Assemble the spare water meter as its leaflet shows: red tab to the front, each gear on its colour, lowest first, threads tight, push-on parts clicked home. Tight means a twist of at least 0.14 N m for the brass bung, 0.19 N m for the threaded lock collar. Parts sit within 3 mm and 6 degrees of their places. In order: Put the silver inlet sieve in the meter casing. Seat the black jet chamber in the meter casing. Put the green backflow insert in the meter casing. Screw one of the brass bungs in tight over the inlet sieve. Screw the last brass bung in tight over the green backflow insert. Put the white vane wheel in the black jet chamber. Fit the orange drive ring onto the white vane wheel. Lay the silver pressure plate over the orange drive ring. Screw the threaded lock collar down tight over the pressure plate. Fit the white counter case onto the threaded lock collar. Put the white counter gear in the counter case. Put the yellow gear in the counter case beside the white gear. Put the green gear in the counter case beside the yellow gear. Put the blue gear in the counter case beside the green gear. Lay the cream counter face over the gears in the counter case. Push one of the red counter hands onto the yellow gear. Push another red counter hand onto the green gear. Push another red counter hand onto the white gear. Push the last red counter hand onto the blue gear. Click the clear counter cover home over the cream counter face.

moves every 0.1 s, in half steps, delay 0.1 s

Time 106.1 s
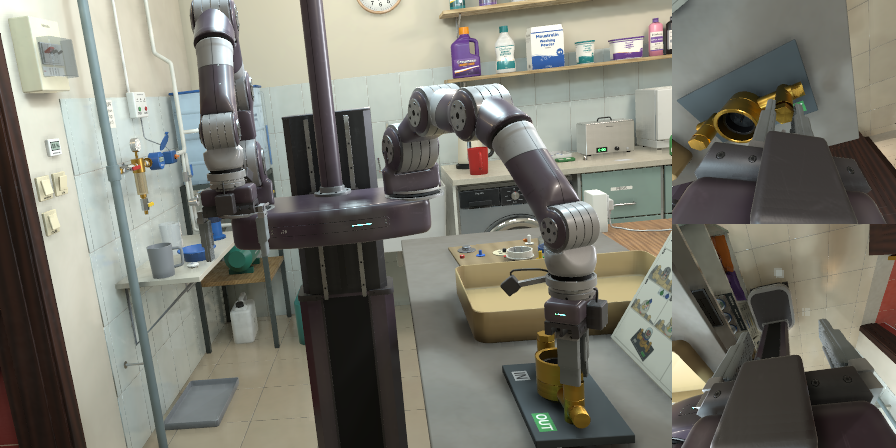C511 R446568535500600500400500507094e444455578 L576613466500600500422500437024e560512520

L496498507500616500500
L498498508499616502500
L498498508500616500500
L498498508500614500500
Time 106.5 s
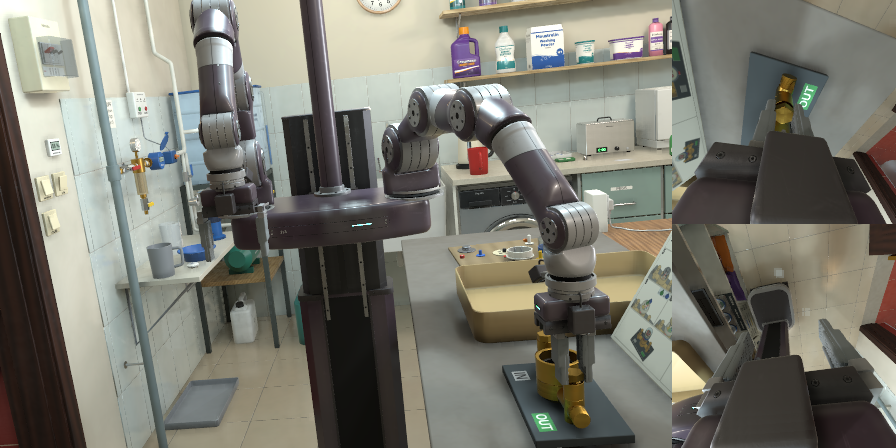C511 R446568535500600500400500507094e444455578 L575613466500600500402500519025e560512520

L500498509500614500500
L500498509500616500500
L501498507500616500500
L501498507500616500500
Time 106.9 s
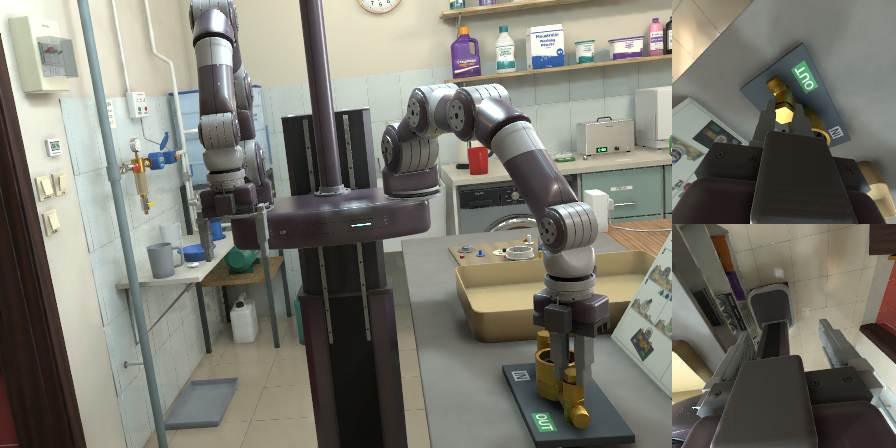C511 R446568535500600500400500507094e444455578 L575613466500600500451500587024e560512520

L501498507500616500500
L502498505500614500500
L502498505500614500500
L502498505498616499500
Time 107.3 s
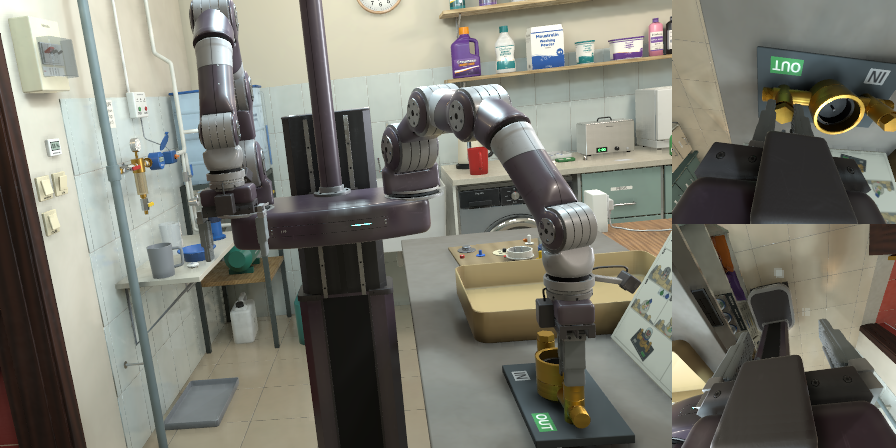C511 R446568535500600500400500507094e444455578 L575613467500600501536499593024e559513520

L503498504498586499500
L503498504500538500500
hold
hold
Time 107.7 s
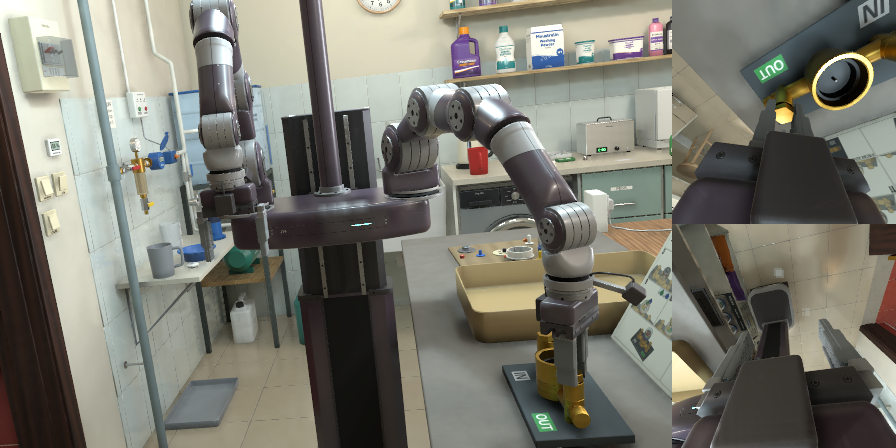C511 R446568535500600500400500507094e444455578 L575613467500600500569499573024e559513520

L503496504500500500511
hold
hold
hold
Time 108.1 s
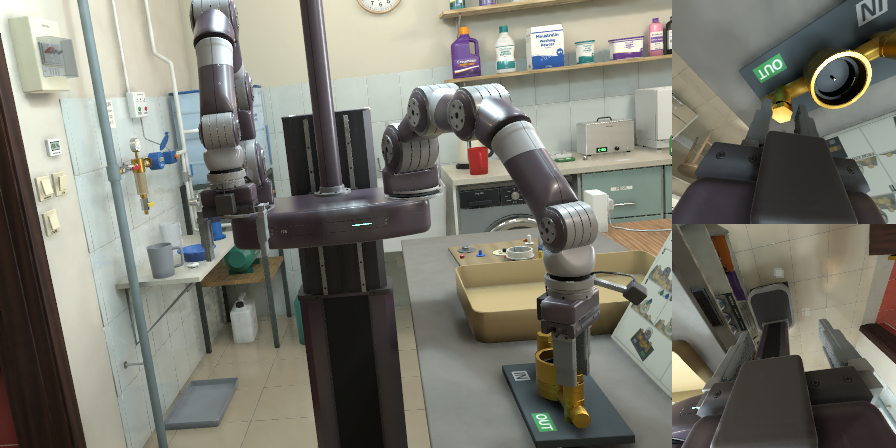C511 R447568535500600500400500507094e444455578 L576613467500600501569499572035e560512520

L497498501500488500500
L497498501500446500500
L499498502500404500500
L499498502500386500500
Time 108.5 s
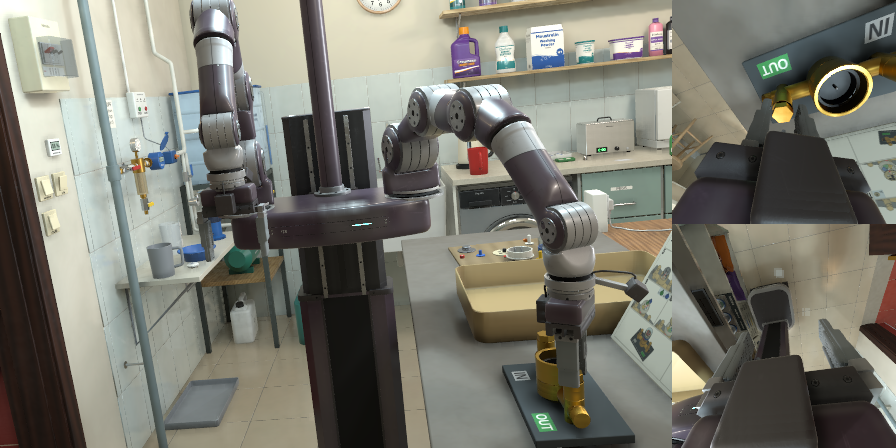C511 R446568535500600500400500507094e444455578 L575613467500600501537499593036e560513520

L499498502500384500500
L498498504500386500500
L498496504501386498500
L499496502501384498500
